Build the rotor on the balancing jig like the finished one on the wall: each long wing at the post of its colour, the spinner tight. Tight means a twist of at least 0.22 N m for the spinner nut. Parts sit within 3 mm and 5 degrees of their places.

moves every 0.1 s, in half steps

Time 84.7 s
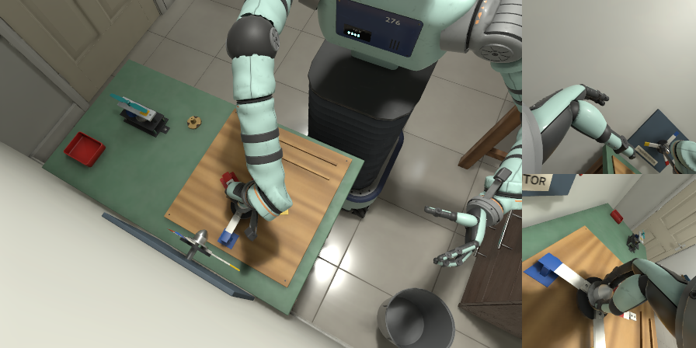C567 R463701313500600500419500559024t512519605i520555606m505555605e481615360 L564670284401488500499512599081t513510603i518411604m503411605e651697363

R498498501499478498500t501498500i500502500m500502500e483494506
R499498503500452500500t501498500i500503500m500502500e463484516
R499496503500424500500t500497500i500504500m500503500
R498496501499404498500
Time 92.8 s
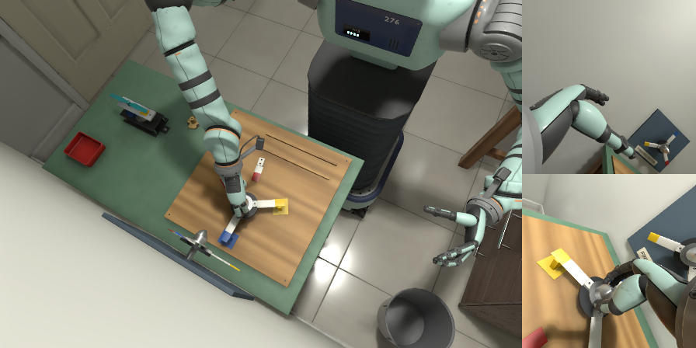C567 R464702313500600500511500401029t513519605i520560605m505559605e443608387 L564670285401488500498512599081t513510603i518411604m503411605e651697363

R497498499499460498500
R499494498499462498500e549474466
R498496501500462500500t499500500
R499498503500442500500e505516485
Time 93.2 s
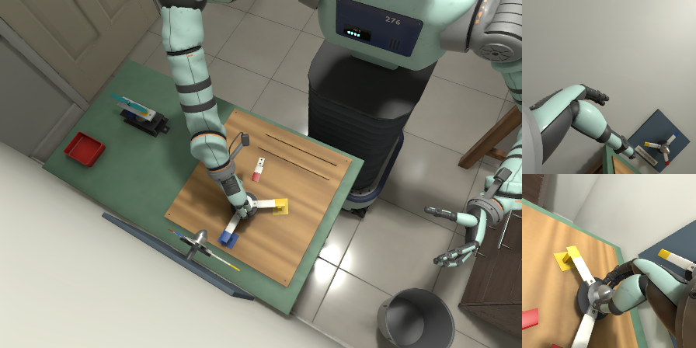C567 R464701312500600500543500410029t513518605i520560605m505559605e451602381 L564670284401488500498512599081t513510603i518411604m503411605e651697363

R501498502499414498500e485540490
R498498504500416500500t499502499e480554491
R498498504500436500500t499503499e482548494
R497498502500462500500
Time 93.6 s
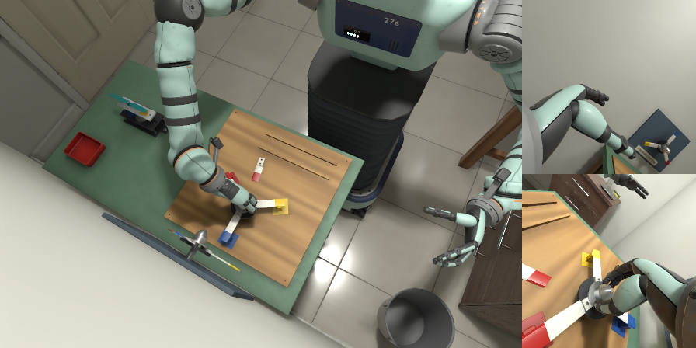C567 R464702313500600500584500446028t513519604i520560605m505559605e448611380 L564670284401489500498512599081t513510603i518411604m503411605e652697363

R498496501500486500500
Rt500500501
Rt500499500
Rt501500500m500499500
Rt501505500i500496500m500495500
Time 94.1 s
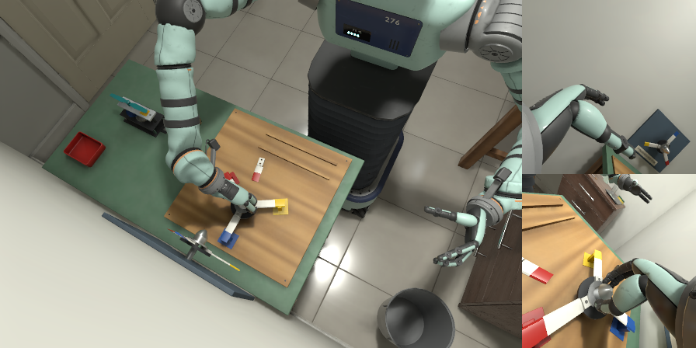C567 R464702313500600500586500448028t512519604i520560605m505559605e448612379 L564670284401488500498512599081t513510603i518411604m503411605e651697363

hold
Rt500499500i500496500m500495500
Rt500502500i500499500m500499500
Rt501512497i500496499m500495498
Rt502522493i499492497m500492496
Rt503526491i499489497m499489495
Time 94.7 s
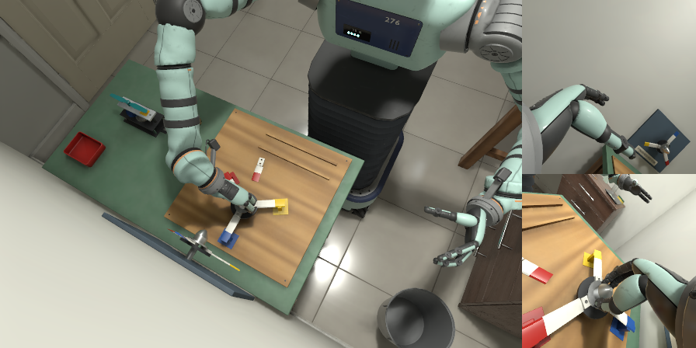C567 R464702313500600500585500448021t513522604i520556605m505555605e448612379 L564670284401488500499512599081t513510603i518411604m503411605e651697363

hold
R502502503500516500500i499489497e487506510
R501508502500538500500
R501514502500560500500m500489496e484496519
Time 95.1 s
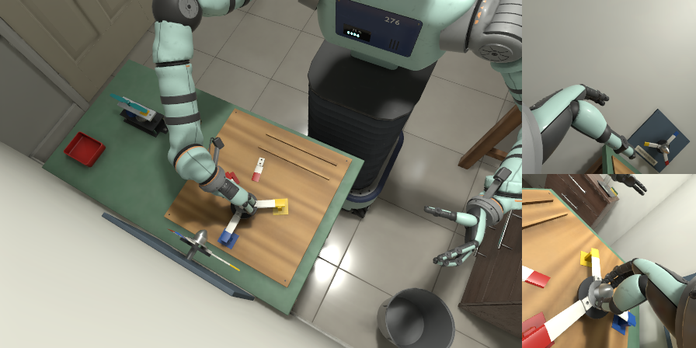C567 R464702313500600500577500437020t512523604i521556605m504554605e446611381 L564670285401488500499512599081t513510603i518411604m503411605e651697363

R503518501500580500500
R502520499504590500500
R502520499510592501500 L498500497500500500500
R501520497511570503500 L500500496
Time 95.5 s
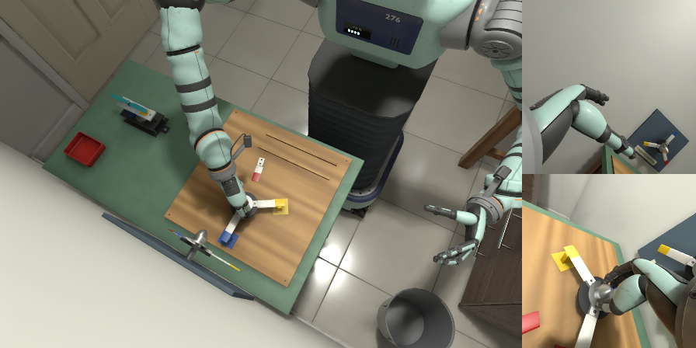C567 R464702313500600503523503403020t510521604i521554604m505553604e452603380 L564670285401488500499513599081t513510603i518411604m503411605e651697363

R500520500510540501500e534496475
R499520503510524501500e510506489
R498520504512520500500e507510489
R498520504512518500500e510508489
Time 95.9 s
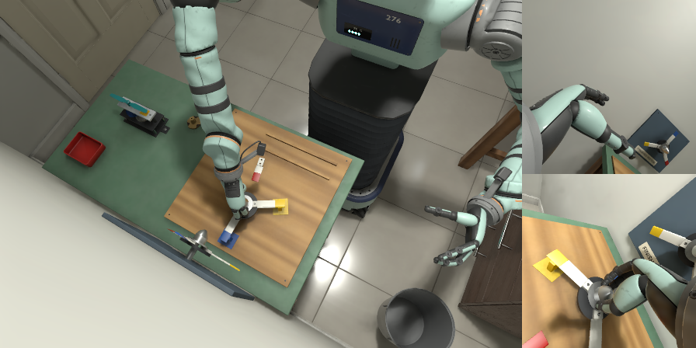C567 R464702312501600508499508400020t510519605i520552603m505552604e457600377 L564670285401488500499513599081t513510603i518411604m503411605e650697363

R499520505511518498500e507512489
R499520505511518498500e506514487
R499520505512518500500e501516490
R499520505512518500500e501516490
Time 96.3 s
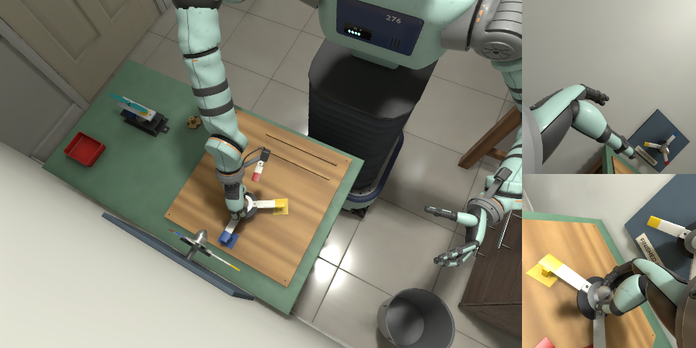C567 R464702312503599513486514402020t510519605i520551603m505552603e458600376 L564670285401488500498513599081t513510603i518411604m503411605e651697363

R499520505512518500500e496518493
R500520507511538498500e501516490
R498520508510570497500e502520487
R498520508508588498500e496530486
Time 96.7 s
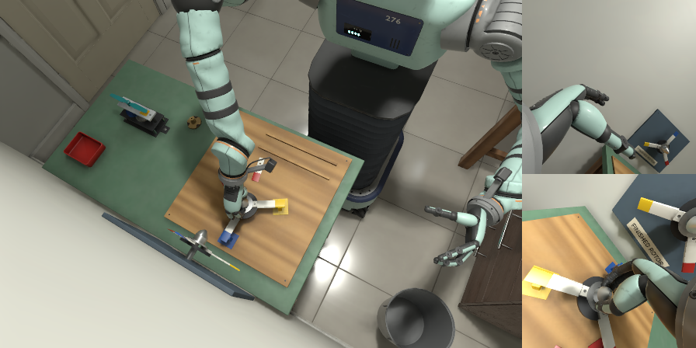C567 R463702312509598516456518412020t509518605i520550602m505551603e458602376 L564670285401488500499513599081t513510603i518411604m503411605e651697363

R499520510505592497500e489540486
R502520511505582497500e489542486
R502520511505564497500e492540486
R503520510505538497500e492534491
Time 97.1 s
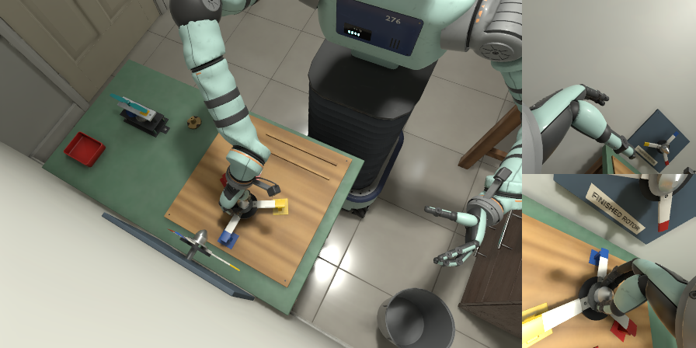C567 R463702312517598508414519452020t506519604i520549602m505552603e457607374 L564670285401488500499513599081t513510603i518411604m503411605e651697363

R502520508504516495500e496522493
Re499516494
hold
hold
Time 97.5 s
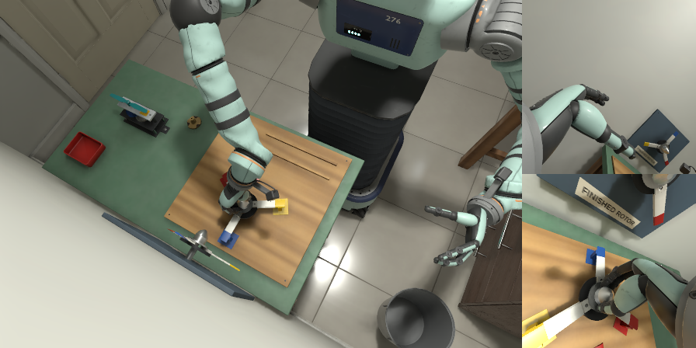C567 R463702312518598507411519458020t505519604i520549602m505553602e456608374 L564670285401488500499513599081t513510603i518411604m503411605e651697363

R503520510503510498500
R503520510503524498500e498524492
R503520510504538495500e502528487
R502520511503552493500t511528491m500491498
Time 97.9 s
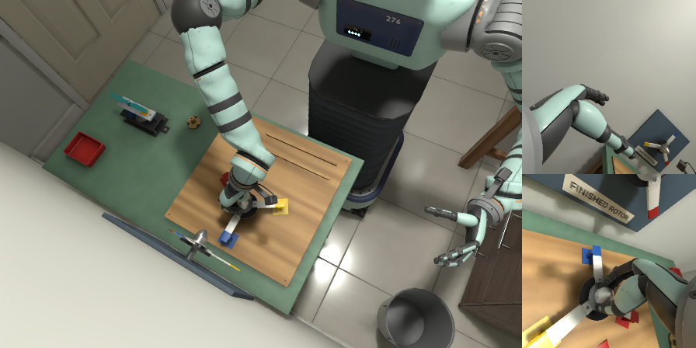C567 R463702312519598505406519473019t503519604i520549602m505553602e457610373 L564670284401488500499513599081t513510603i518411604m503411605e651697363

R504520511502550496500
R506518510502540496500
R505518509502526496500
R505520509502512496500
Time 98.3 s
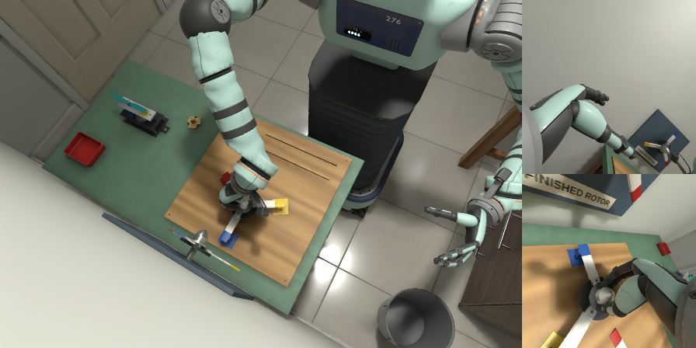C567 R463702312519598499402519500018t499521603i520548603m507554602e461610370 L564670284401488500499512599081t513510603i518411604m503411605e651697363

hold
hold
R505518509t514524494m498491499
R505514509502500496500t507512499i499499500m499495500
R505508509501496495500t500499500i500499500m500499500
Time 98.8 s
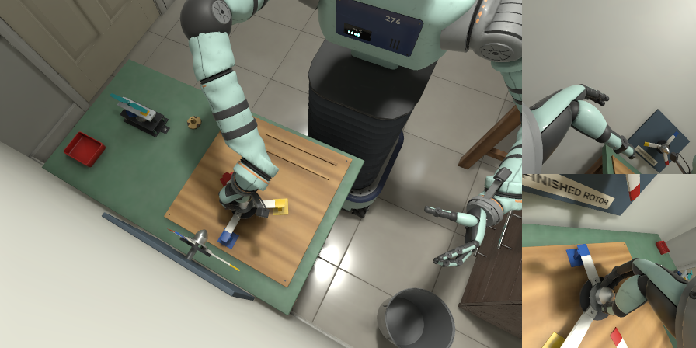C567 R463702312519598499402519501018t499522603i520549603m507554602e461610370 L564670284401488500499512599081t513510603i518411604m503411605e651697363

R503502510500494496500i500501500m500501500
R503494510500496496500t500498500i500502500m500502500
R503472510501498497500t501498500i500503500m500502500
R502446511500496500500t500496500i500502500m500503500
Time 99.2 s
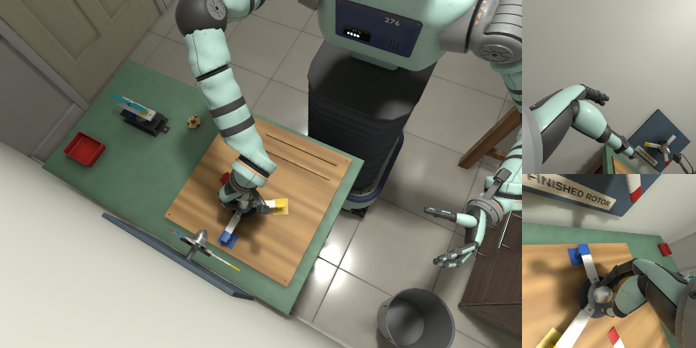C567 R463700313521598499402521497023t499519603i521553603m507557602e459607372 L564670284401488500499512599081t513510603i518411604m503411605e651697363

R503436528498484504500t506491501i500510501m500510502
R504440549494470509500t509487501i500517502m500516502
R503456563493460511500t510485501i499522502m499520502
R504472572496454512500t508487501i499517501m499516501
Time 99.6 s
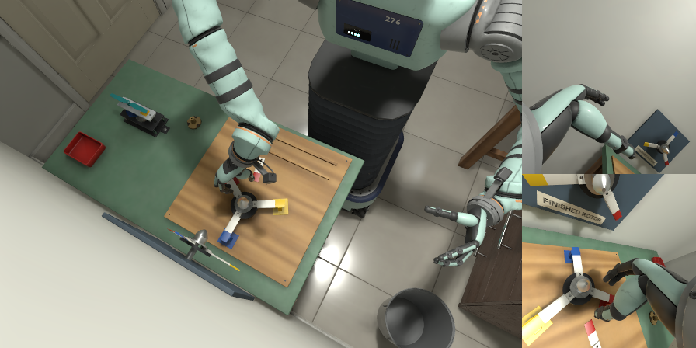C567 R464688322515599499404514476051t507507604i521568605m507572605e455595382 L564670285401488500499513599081t513510603i518411604m503411605e651697363

R504484577497452514500m499508500
R506490576498450513500t503496500i500505500m499502500e447498563
R507492570499454510500i500502500e438516563
R503494563499460510500e443524560
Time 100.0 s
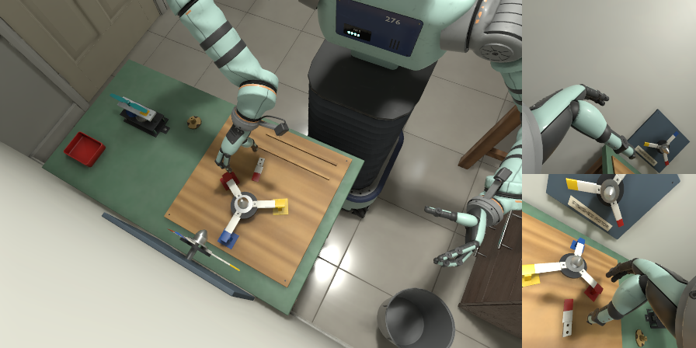C567 R465685338505600500418504442068t512499605i520579606m505580605e445593396 L564670284401488500499513599081t513510603i518411604m503411605e651697363

R503496552499466510500
R502496538500476507500
R502496522501488502500
hold
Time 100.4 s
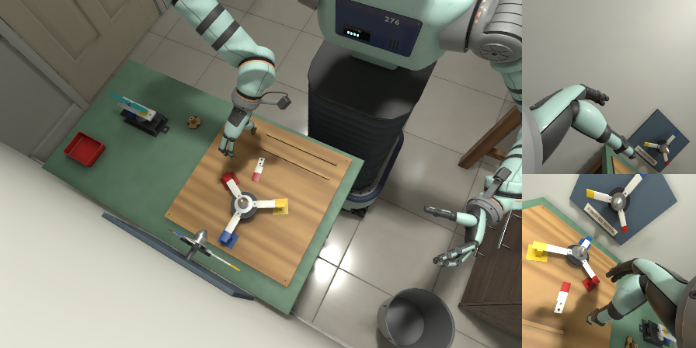C567 R465684346500600499431500428068t512499604i520579606m505580605e439595405 L564670285401488500499513599081t513510603i518411604m503411605e651697363

hold
hold
hold
hold
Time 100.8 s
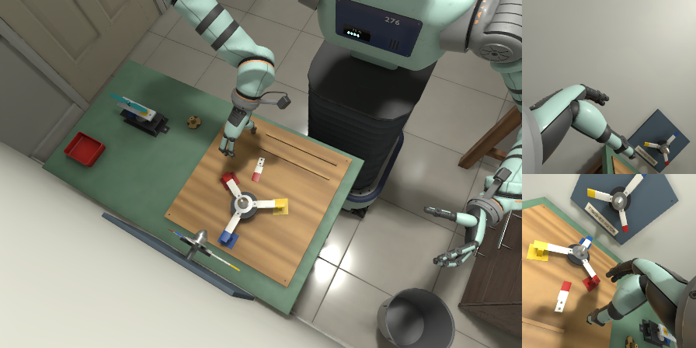C567 R465684346501600500431500428068t512499604i520579606m505580605e439595405 L564670284401488500499513599081t513510603i518411604m503411605e651697363

hold
hold
hold
hold
